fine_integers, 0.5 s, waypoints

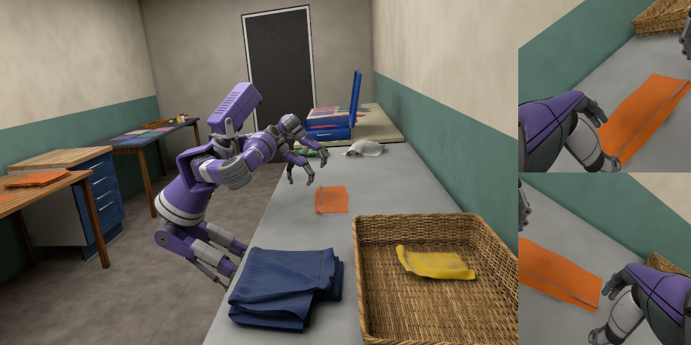R 483 -150 132, 0 1 -100, 99 -13 0, 60, tips 15 10 124, 21 84 125, 4 84 125, -13 85 122. L 524 77 133, 0 -2 -100, -97 23 0, 60, tips 15 -9 124, 21 -84 125, 4 -84 125, -12 -85 121. Base. Camera 662 -1570 608, -23 93 -28, 97 20 -12
48266,-14991,13236,-23483,-20706,-120,5958,1460,966,12441,2109,8422,12536,370,8425,12539,-1291,8474,12151,52414,7672,13322,19412,-24516,171,5976,1490,-947,12422,2130,-8415,12518,365,-8430,12543,-1241,-8474,12141,0,0,0

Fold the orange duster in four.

48276,-15000,13214,-23480,-20706,-125,5982,1468,940,12439,2104,8361,12536,374,8446,12542,-1287,8495,12152,52408,7687,13289,19424,-24509,170,6018,1498,-922,12421,2126,-8436,12518,369,-8451,12546,-1237,-8494,12142,6569,2093,-22
